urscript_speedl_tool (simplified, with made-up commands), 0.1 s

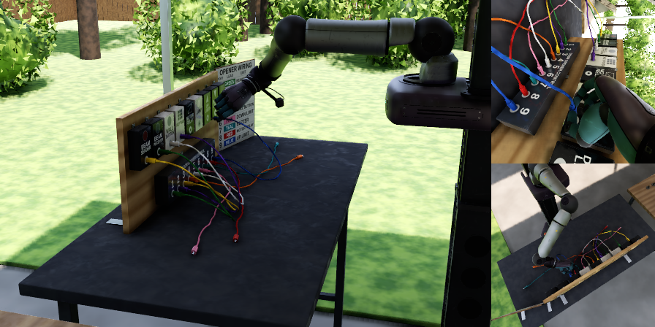R -90 464 1892, -74 65 18, -24 0 -97, 2, tips 18 35 106, 19 58 108, 6 45 63, -10 44 55, -22 42 50. Base. Camera 645, 0 31 95, 100 0 0

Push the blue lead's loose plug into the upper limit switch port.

speedl(in_tool([-0.011, 0.000, 0.017, 0.00, 0.00, 0.00]), a=5)
rq_move(255)
set_thumb([0.000, 0.000, 0.000])
set_index([0.000, 0.000, 0.000])
set_middle([0.000, 0.000, 0.000])
set_ring([0.000, 0.000, 0.000])
set_little([0.000, 0.000, 0.000])
set_base([0.000, 0.000, 0.00])
